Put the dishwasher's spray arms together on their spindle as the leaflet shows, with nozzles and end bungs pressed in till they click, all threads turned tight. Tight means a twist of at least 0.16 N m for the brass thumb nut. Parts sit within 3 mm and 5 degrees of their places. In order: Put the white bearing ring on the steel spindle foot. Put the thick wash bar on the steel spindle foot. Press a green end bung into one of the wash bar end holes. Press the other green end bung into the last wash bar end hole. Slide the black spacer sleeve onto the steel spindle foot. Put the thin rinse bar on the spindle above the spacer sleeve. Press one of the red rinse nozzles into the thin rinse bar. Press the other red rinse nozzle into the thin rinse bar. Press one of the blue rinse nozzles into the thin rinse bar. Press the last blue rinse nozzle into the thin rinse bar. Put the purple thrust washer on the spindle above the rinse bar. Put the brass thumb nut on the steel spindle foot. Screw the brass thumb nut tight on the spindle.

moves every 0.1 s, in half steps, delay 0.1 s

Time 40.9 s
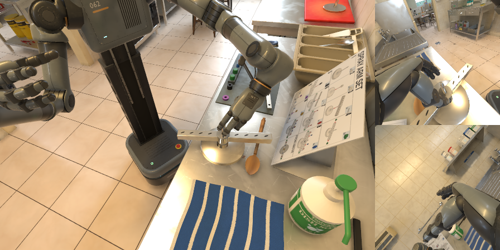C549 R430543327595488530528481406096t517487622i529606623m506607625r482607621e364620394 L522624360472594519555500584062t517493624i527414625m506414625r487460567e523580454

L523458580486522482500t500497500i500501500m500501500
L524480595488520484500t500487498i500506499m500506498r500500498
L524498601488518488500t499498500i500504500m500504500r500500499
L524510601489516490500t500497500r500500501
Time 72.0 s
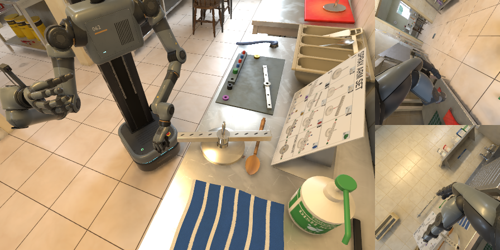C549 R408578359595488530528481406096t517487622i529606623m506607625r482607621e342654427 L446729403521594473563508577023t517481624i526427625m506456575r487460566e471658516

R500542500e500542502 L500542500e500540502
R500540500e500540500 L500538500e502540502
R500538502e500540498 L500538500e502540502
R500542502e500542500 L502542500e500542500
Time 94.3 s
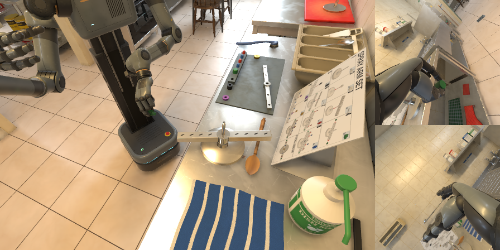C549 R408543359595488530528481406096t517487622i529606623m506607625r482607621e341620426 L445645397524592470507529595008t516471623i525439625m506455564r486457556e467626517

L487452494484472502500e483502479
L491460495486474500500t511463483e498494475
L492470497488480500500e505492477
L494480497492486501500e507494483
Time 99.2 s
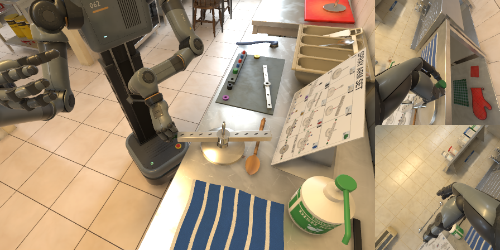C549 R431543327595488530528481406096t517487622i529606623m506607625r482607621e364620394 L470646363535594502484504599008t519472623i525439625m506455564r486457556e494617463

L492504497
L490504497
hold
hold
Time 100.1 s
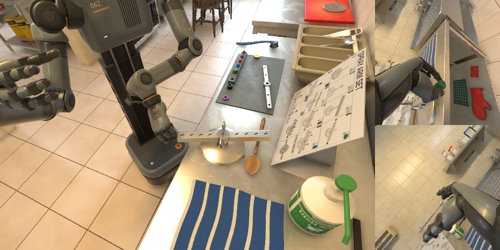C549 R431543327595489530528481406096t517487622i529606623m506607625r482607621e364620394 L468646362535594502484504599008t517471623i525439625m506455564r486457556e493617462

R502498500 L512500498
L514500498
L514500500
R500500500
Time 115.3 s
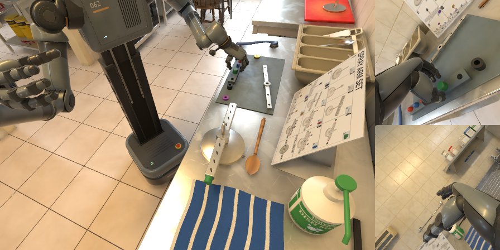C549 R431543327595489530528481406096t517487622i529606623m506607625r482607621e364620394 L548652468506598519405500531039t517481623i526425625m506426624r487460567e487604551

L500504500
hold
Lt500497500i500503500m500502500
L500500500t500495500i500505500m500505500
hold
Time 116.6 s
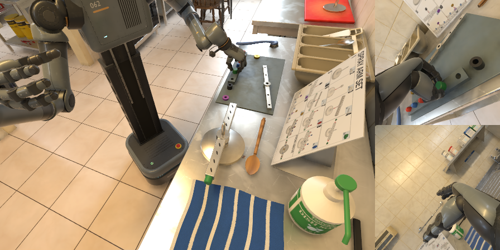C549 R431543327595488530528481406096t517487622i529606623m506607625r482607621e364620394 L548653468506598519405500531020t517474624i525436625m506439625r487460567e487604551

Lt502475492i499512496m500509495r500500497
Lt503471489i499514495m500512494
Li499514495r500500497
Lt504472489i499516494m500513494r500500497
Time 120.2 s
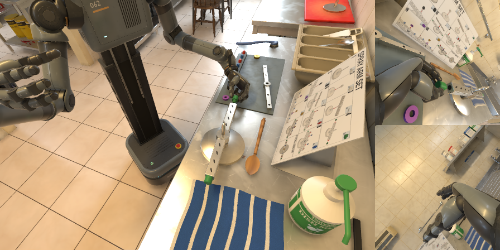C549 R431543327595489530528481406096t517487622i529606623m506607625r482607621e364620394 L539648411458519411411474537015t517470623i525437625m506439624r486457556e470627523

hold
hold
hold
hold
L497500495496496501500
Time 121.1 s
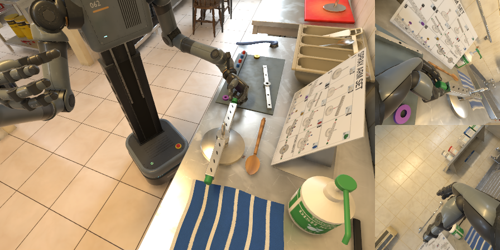C549 R431543327595488530528481406096t517487622i529606623m506607625r482607621e364620394 L537649407460516410410474535015t517470623i525437625m506439624r486457556e468628521

L496500489
L495500491
hold
hold
R496500497 L496500489503500505500e506500499
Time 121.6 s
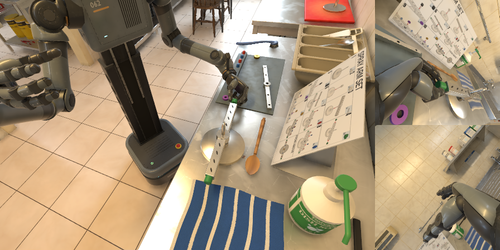C549 R431543328595489531528481406096t517487622i529606623m506607625r482607621e364620394 L537648406460516410410474535015t517470623i525437625m506439624r486457556e467628519

L494500485504500511500e510500497
L494500485504500513500e511500496
R500502498 L492500483506500513500e509502495
L490500482504502511500
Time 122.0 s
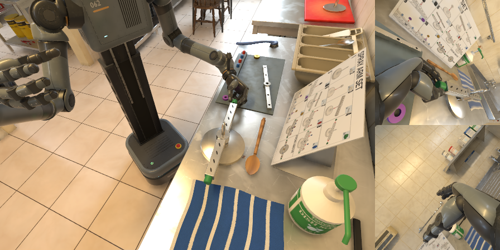C549 R431543328595489531528481406096t517487622i529606623m506607625r482607621e364620394 L537648405460515410412468534015t517470623i525437625m506439624r486457556e469628520

L491500480503502507500
L489500480499502496500
L487500480494502483500
L488500482491500476500
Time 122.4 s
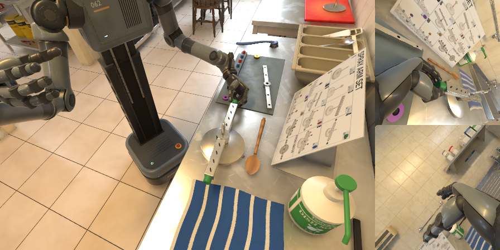C549 R431543328595489531528481406096t517487622i529606623m506607625r482607621e364620394 L536648404459515410413465534015t516470623i525437625m506440624r486457556e470628519

L488500482490502474500
L491502480491502478500
L491502480494500487500
L489500480500500500500
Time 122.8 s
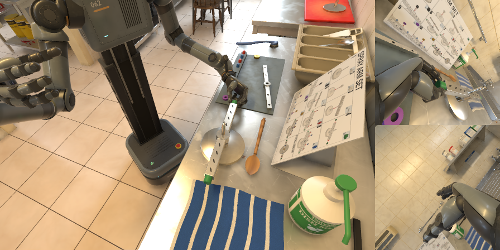C549 R431543328595489531528481406096t517487622i529606623m506607625r482607621e364620394 L536648404462516409408482536015t518470623i525436625m506440623r486457556e471627522

L488500482504502511500
L489500480506502513500t502470488i499518494
L489500480504500511500
L489500480503500508500
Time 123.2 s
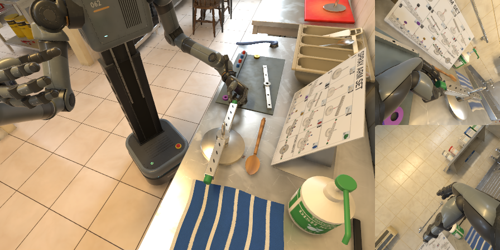C549 R431543328595489531528481406096t517487622i529606623m506607625r482607621e364620394 L536649404461516409409478535015t517470623i525436625m506440624r486457556e471628521

hold
L489500480500502500500
hold
hold
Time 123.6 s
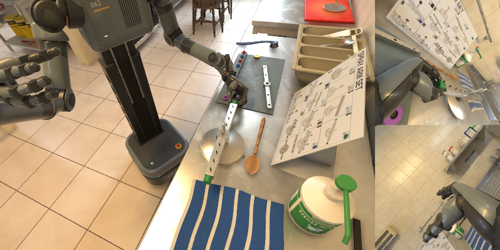C549 R431543328595489531528481406096t517487622i529606623m506607625r482607621e364620394 L536648404461516409410474534015t516469623i525437625m506439624r486457556e470628520

L494500489
R499504494 L499500496502502498500
L503500494502504498500
L507500493500506500500t503477492i499513496m500511496
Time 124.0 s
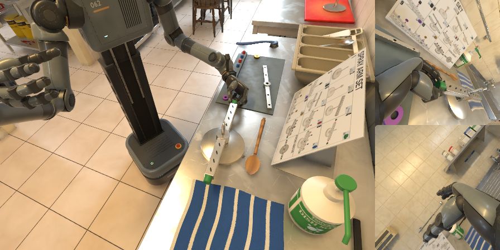C549 R431543328595489530528481406096t517487622i529606623m506607625r482607621e364620394 L536648404460517410410474535015t516470623i525437625m506439624r486457556e470628521

R500500498 L505500493t501492498i500505499m500504499
R502500498 Lt500501500i500499500m500499500
L499500496t500501500i500499500
Lt500501500i500498500m500498500
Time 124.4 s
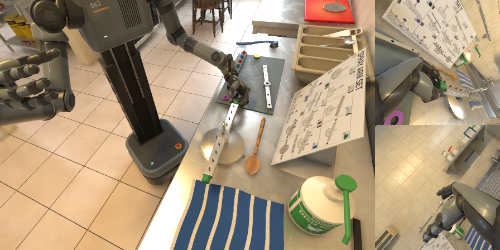C549 R431543328595489530528481406096t517487622i529606623m506607625r482607621e364620394 L538648404458516411411474537018t516471623i525436625m506438624r486457556e474627521

Lt500501500i500498500m500498500
Lt500505500i501495500m500494500r500501502
Lt501510500i501490500m500489500r500501505
L500500500t501508500i501493499r500503506
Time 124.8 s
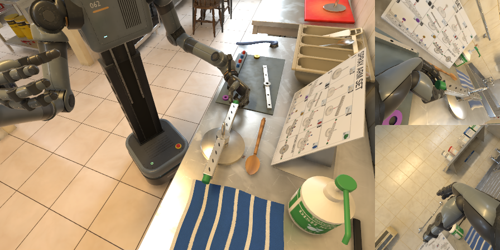C549 R431543327595488530528481406096t517487622i529606623m506607625r482607621e364620394 L537648403458517411411474537024t516474623i525432625m506435624r486458556e474627521

Lr500502506
R498500500 L498500498t500501500i500499500r500501505
Lr500500504
L501500504m500499500
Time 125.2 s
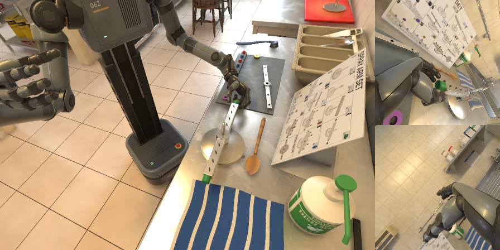C549 R431543327595488530528481406096t517487622i529606623m506607625r482607621e364620394 L537649403458517411411474537039t517482623i526425624m506426624r487460564e474628521

L509498522502500498500
L518496541507498497500
L518492557515496492500
L511486562524494485500
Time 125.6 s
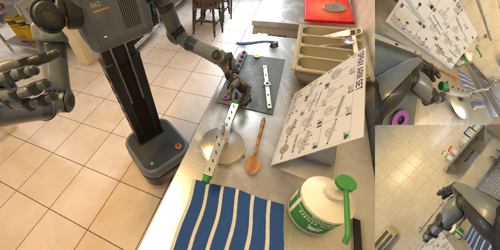C549 R431543327595488530528481406096t517487622i529606623m506607625r482607621e364620394 L539648408459519411410475536040t517482623i526425625m506425624r487460566e474626524

L503482559529494482500
L500482555531494480500
L498484552531492480500
L495486550531492482500
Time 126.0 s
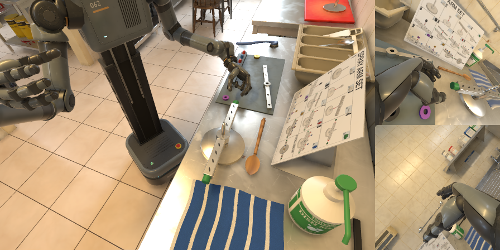C549 R431543327595488530528481406096t517487622i529606623m506607625r482607621e364620394 L541646421467542416406480527040t517482623i526425625m506425624r487460566e468624531

L491490547533494483500
L491494545533494485500
L490498541533492485500
L488502539535494485500
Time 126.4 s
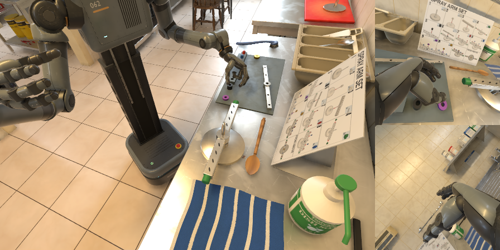C549 R431543327595488530528481406096t517487622i529606623m506607625r482607621e364620394 L540644432479565427402487517040t517482623i526425625m506425624r487460566e461623534

L489504535535494485500
L491508533535494485500
L492514527532494487500
L493520521526494490500
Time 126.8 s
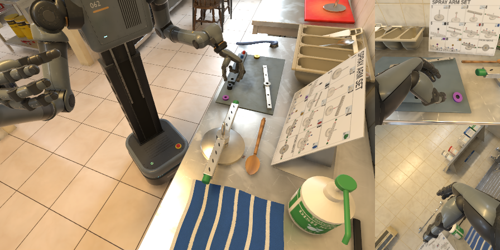C549 R431543327595488530528481406096t517487622i529606623m506607625r482607621e364620394 L539645440490581443401494510040t517482623i526425625m506425624r487460566e457622534

L494528511515496494500
L497530504507500497500
L500520500
hold
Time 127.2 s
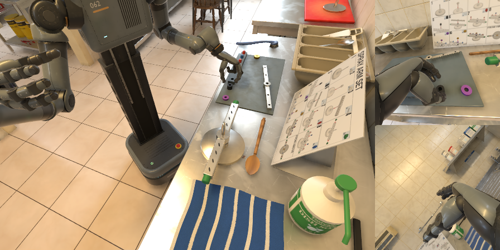C549 R431543327595488530528481406096t517487622i529606623m506607625r482607621e364620394 L538651444497590457400500506040t517482623i526425625m506425624r487460566e455622534

hold
hold
hold
L500514500
L500526500
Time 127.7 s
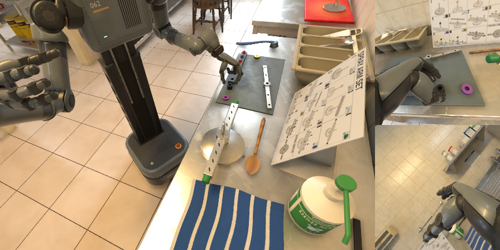C549 R431543327595489530528481406096t517487622i529606623m506607625r482607621e364620394 L538652444497590457400500506040t517482623i526425625m506425624r487460566e455622534

L500528500
L500522500
L500512500
L500504500
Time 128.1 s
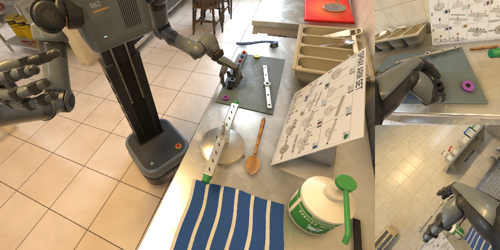C549 R431543327595489530528481406096t517487622i529606623m506607625r482607621e364620394 L538657444497590457400500506040t517482623i526425625m506425624r487460566e454623533

hold
Lt500495500i500505500m500504500
hold
Li499505500m500504500
Lt500496500i499505500m500504500
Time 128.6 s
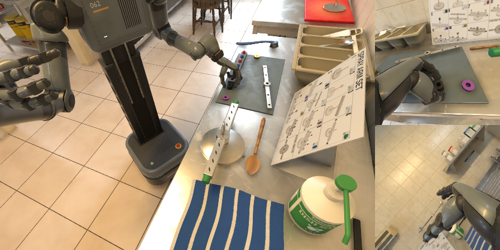C549 R431543327595489530528481406096t517487622i529606623m506607625r482607621e364620394 L538658444497590457400500506033t517478623i526429625m506428624r487460566e453623533

Li499505500m500504500
Lt500497500i499506500m500504501
Lt500496500i499506500m500504501
Lt500496500i499506500m500504500
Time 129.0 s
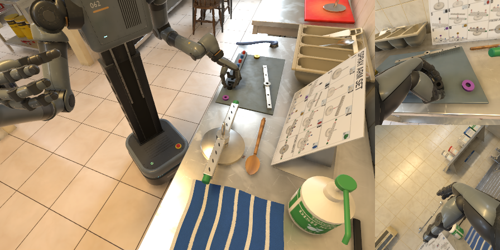C549 R431543327595488530528481406096t517487622i529606623m506607625r482607621e364620394 L538658444497590457400500506025t517475623i525435625m506432624r487460566e453623533

Lt500501500i500501500m500505500
Li500500499m500505500
Lm500505500
Lt501494499i500505499m500501499
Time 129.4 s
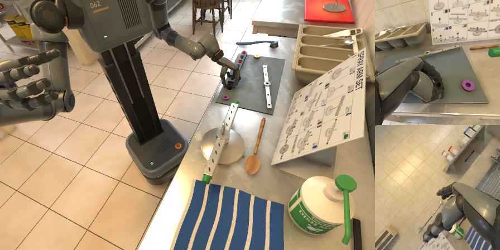C549 R431543327595488530528481406096t517487622i529606623m506607625r482607621e364620394 L538658444497590457400500506022t516475624i525437625m506437625r487460566e453623533

Lt501486497i499508498m500503498r500499498
Lt502479495i499511497m500506497r500500497
Lt501485496i499508498m500505498r500500497
Lr500500497
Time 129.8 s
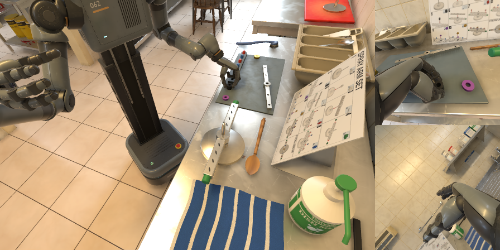C549 R431543327595488530528481406096t517487622i529606623m506607625r482607621e364620394 L538658444497590457400500506018t516473623i525438625m506438624r487460564e453623533

Li499509497r500500497
Lt502487497r500500497
hold
L500490500r500499497
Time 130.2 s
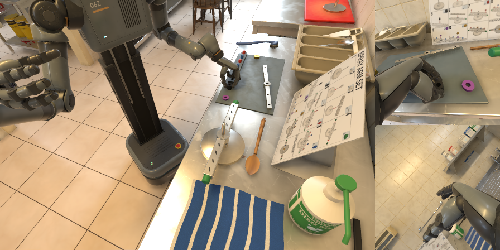C549 R431543327595488530528481406096t517487622i529606623m506607625r482607621e364620394 L538658444497590457400500506018t516473623i525438625m506438624r487460561e453623533

L500470500
L500452488
L495442463500502500500r500499499
L491444436500506500500
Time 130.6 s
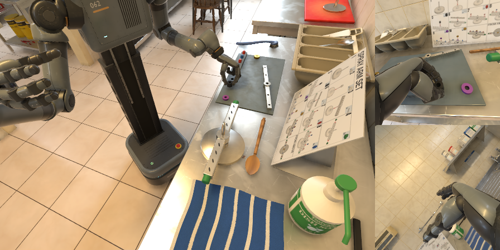C549 R431543328595489530528481406096t517487622i529606623m506607625r482607621e364620394 L538652443497590457400500506018t516473623i525438625m506438624r487459558e455623532

L490452416500506500500
L487460407500506500500t503485496r500499499e552524433
L484462405500508500500t503483496i499510497m500506498e562516438
L483462407500508500500t503481495i499511497e560512434
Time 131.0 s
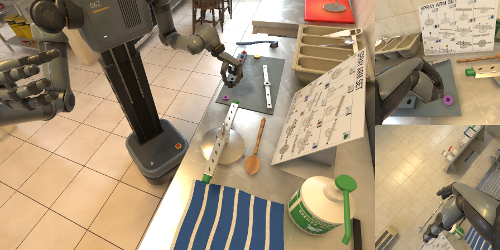C549 R431543327595489530528481406096t517487622i529606623m506607625r482607621e364620394 L535641426496590457401500510018t516473623i525438625m506438624r487458557e464628521

L483462407500508500500i499512496m500507497e561506432
L481462406500508500500e557502428
L479462406498510500500e546500422
L477460408498512500500
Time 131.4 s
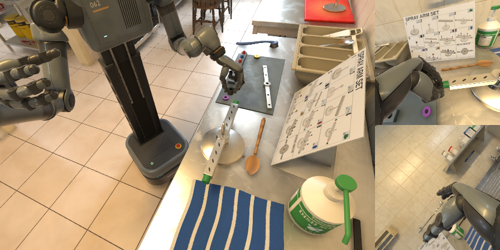C549 R431543328595489530528481406096t517487622i529606623m506607625r482607621e364620394 L531633406493590457401500516018t516472623i525438625m506438624r486457556e478630505

L475458409500512500500e542488421
L473458409500510500500t503484496i499511497m500506498e553478427
L475460409500510500500t503482495i499512496m500507497e543474426
L475462411500510500500t503481494e530472421
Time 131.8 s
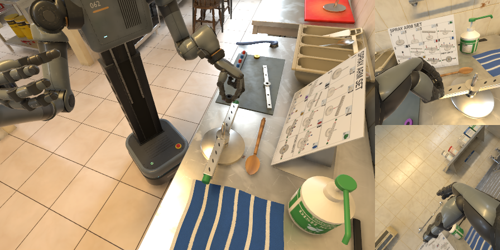C549 R431543327595489530528481406096t517487622i529606623m506607625r482607621e364620394 L526624385490590458403500524018t516472623i525438625m506438624r486457556e488627488

L473464411498508502500e539466427
L476474418498506502500e533466438
L482490433500504500500e519472450
L488506456500504500500e512482473
